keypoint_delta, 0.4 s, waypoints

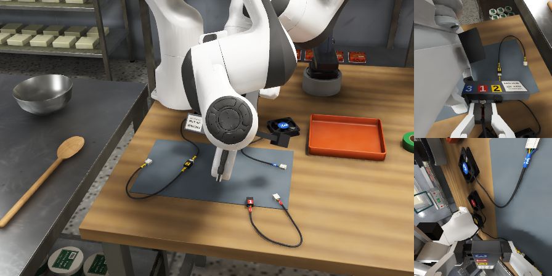R 33 530 809, 5 59 81, -28 78 -56, 46. L 19 497 851, -29 78 -56, -89 -1 45, 4. Camera 614, -2 56 83, 100 4 0

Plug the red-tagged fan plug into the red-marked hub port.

R500502499495507494501492506 L501500498504501500496501504
